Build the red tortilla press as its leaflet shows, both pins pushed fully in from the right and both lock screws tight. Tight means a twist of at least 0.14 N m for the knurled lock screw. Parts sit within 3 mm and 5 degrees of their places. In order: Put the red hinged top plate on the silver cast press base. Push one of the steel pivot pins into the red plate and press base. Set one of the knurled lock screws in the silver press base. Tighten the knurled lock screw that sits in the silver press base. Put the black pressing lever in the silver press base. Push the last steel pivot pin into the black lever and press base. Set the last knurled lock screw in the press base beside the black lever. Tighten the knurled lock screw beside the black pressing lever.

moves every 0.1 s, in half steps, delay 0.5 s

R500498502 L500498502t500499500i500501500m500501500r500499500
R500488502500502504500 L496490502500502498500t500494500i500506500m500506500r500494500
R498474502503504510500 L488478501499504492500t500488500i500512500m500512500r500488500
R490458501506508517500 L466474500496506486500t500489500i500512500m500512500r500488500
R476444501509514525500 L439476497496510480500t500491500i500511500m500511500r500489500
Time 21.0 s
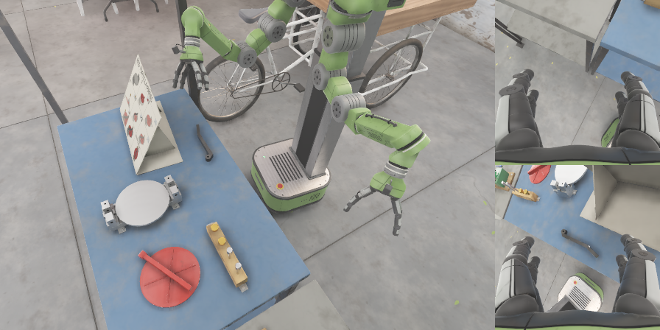C552 R453683493495576435422537550126t518426647i518574647m482574647r482426647e507687562 L608695357477584451417510556126t518574647i518426647m482426647r482574647e603672456

R466438498512516531500 L423484497495512476500t500494500i500511500m500511500r500489500
R461438496510514533500 L417492496497514476500t500495500i500511500m500511500r500489500
R457442497510514533500 L415498496497512476500t500495500i500511500m500511500r500489500
R456442499508514533500 L417502496497512476500t500493500i500511500m500511500r500489500
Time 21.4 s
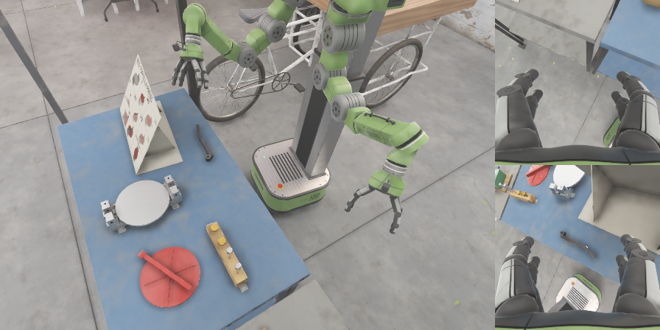C552 R453680493492576436421534551126t518426647i518574647m482574647r482426647e506686561 L606693357479585451419513557118t518567647i518433647m482433647r482567647e602671456

R456444499508514533500 L429502496500510482500t500492500i500511500m500511500r500489500
R453446497508514535500 L449500498501508488500t500491500i500512500m500512500r500488500
R453446497506514536500 L472500501499506492500t500491500i500512500m500512500r500488500
R453448497506512536500 L490498501t500491500i500512500m500512500r500488500
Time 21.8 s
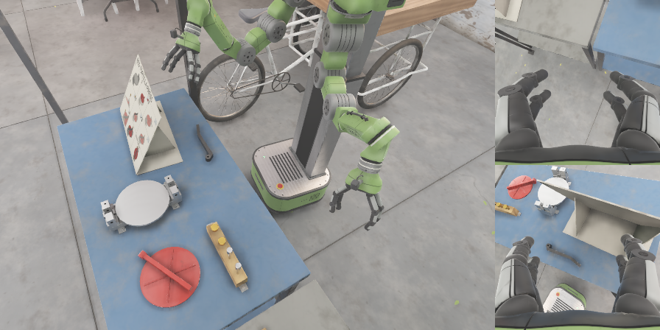C552 R444666492466576445422510562126t518426647i518574647m482574647r482426647e505680555 L589690355490586450429529564091t518556647i518449647m482449647r482551647e594671456

R451448498504512536500 Lt500492500i500512500m500512500r500488500
R451450498504512536500 Lt500489500i500506500m500506500r500494500
R451452498504510536500 Lt500488500i500505500m500505500r500495500
R451456498504510536500 Lt500487500
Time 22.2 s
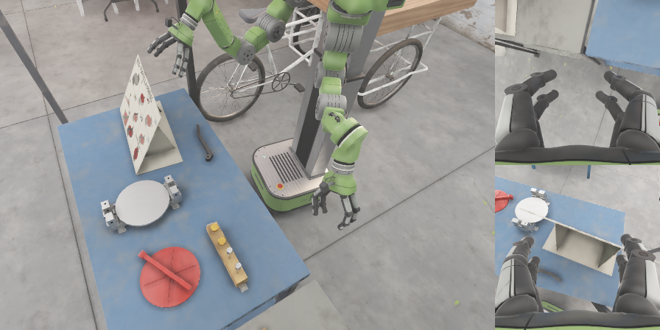C552 R433654491442568454429487570126t518426647i518574647m482574647r482426647e504675549 L575691354498587450437538568068t518546647i518462647m482462647r482538647e586671454

R460462499504508532500 Lt500496499i500509498m500509498r500491498
R472472499501504524500 Lt500488496i500521493m500521493r500479493
R484484502500502514500 Lt500498500i500499500m500499500r500501500
Li500493502m500493502r500507502
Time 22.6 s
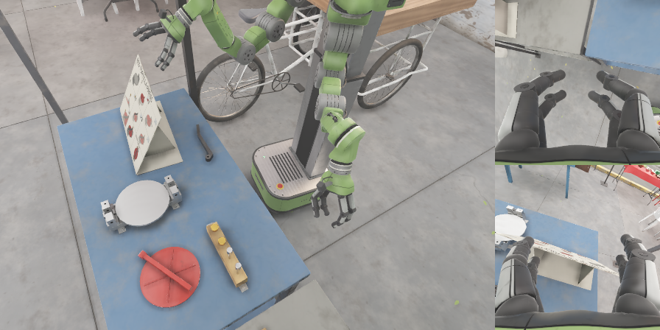C552 R421642490423552463442467574126t518426647i518574647m482574647r482426647e504672544 L574691354498586450438539568044t518534647i518474647m482474647r482526647e585671454

hold
hold
hold
hold
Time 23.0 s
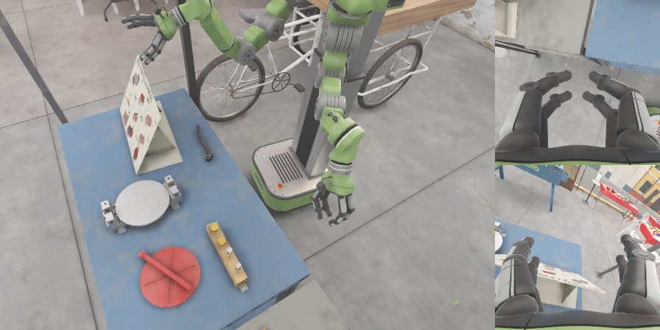C552 R413635489413537467452455576126t518426647i518574647m482574647r482426647e504671543 L574691354498586450438539568024t518524646i518483645m482483645r482517645e585671454

hold
R503498506 L503496506
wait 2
R500498504
hold
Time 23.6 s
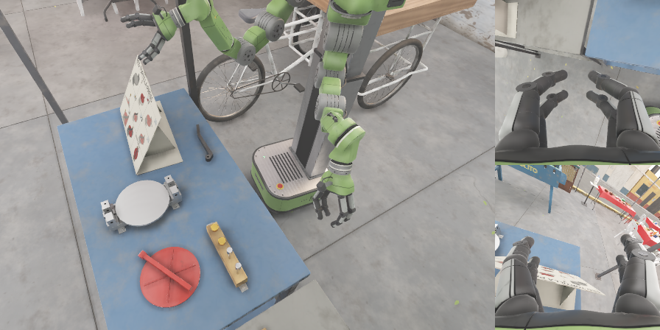C552 R412635489412535468454454576126t518426647i518574647m482574647r482426647e504672543 L574691354498586450438539568030t518523647i518477647m482477647r482523647e585671454

B500501499
B503506495
B507514488
B511524481
B515533474
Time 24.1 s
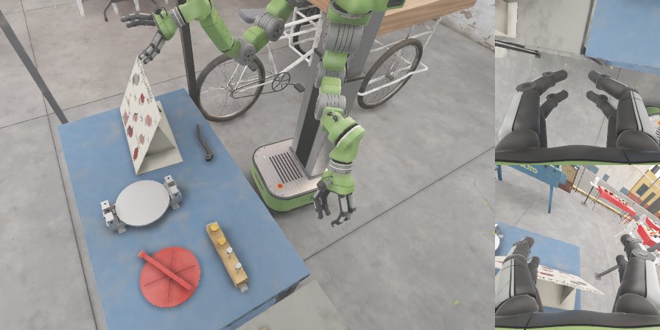C552 R412634490412535468454454576126t518426647i518574647m482574647r482426647e504672543 L575690354498586450438539568030t518523647i518477647m482477647r482523647e585671454

B519541467
B522547462
B524551458
B526553456
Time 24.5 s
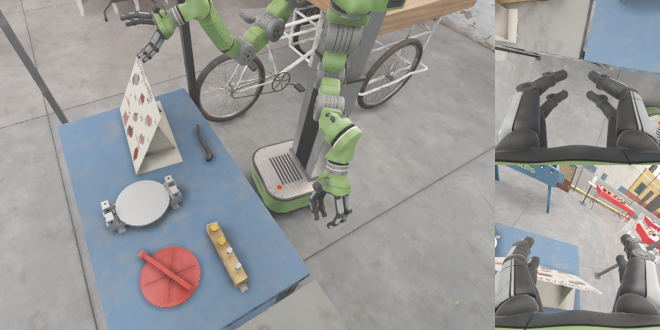C552 R411634491411535470456455577126t518426647i518574647m482574647r482426647e503672541 L570689351497586449440539570030t518523647i518477647m482477647r482523647e584671451

B527554456
B526553456
B525551458
B522547462
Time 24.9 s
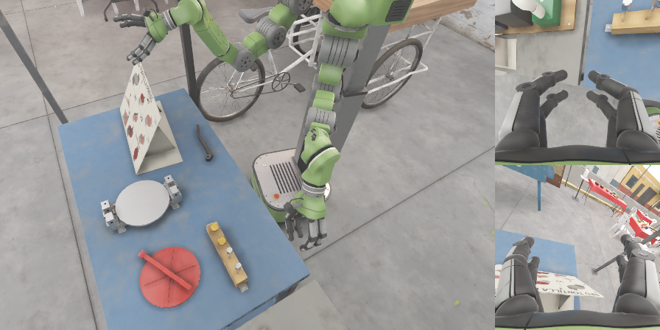C552 R404634488409535479464454581126t518426647i518574647m482574647r482426647e502672531 L547691333492586450447538576030t518523647i518477647m482477647r482523647e573671434

B519541467
B516533472
B512525479
L503494508 B507516487
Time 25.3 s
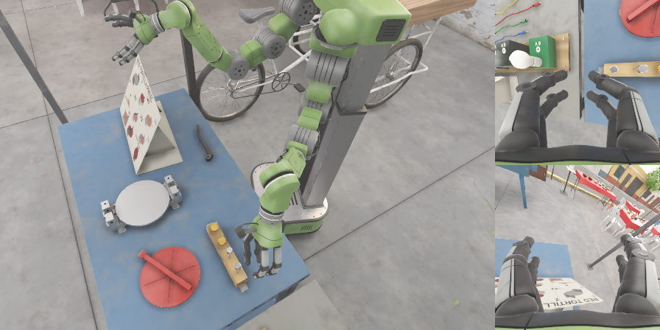C552 R394635488407535492475454585126t518426647i518574647m482574647r482426647e497672517 L516691315485586452458538582030t518523647i518477647m482477647r482523647e555671411

hold
hold
hold
hold
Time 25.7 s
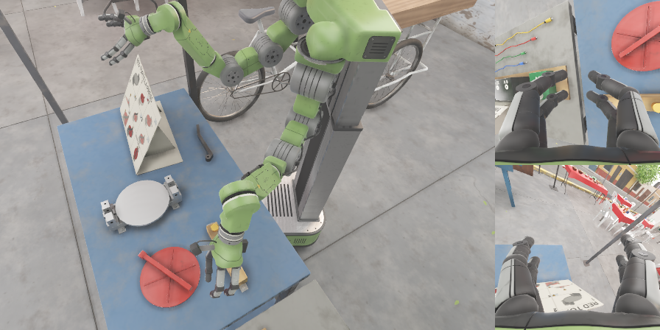C552 R388634488406535501484454587126t518426647i518574647m482574647r482426647e493672507 L492691304481587454466538586030t518523647i518477647m482477647r482523647e539671396

hold
hold
hold
hold
